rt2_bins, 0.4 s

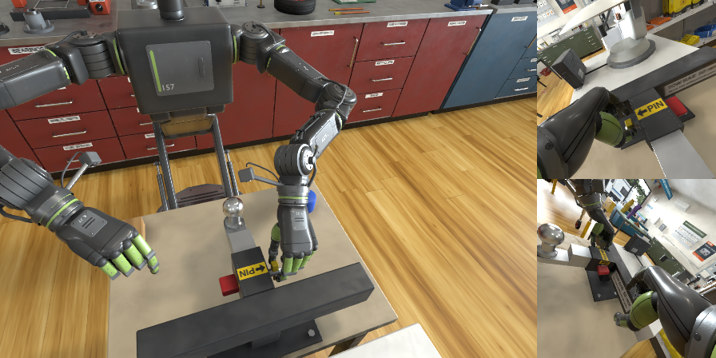R 596 -160 931, 21 23 -95, 62 72 31, 32, tips 15 14 124, 15 80 125, 6 43 74, -10 40 66, -21 39 59. L 646 89 871, 11 -29 -95, -99 0 -12, 15, tips 15 -26 124, 15 -68 125, 6 -44 73, -10 -41 65, -22 -40 58. Base. Camera 920 -50 1427, -66 26 -70, 32 95 5

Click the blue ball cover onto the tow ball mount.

0 128 128 128 128 128 128 170 128 128 128 128 128 128 128 128 128 128 128 128 128 128 128 127 128 130 128 128 128 218 128 128 128 128 128 128 128 128 128 128 129 129 128 129 129 128 128 128
